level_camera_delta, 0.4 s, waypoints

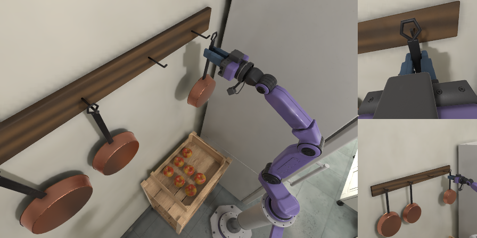R 115 388 558, -74 -5 67, 67 0 75, 18. Camera 1966, 2 82 57, 100 -2 0

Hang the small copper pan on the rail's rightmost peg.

R491502508500500500482
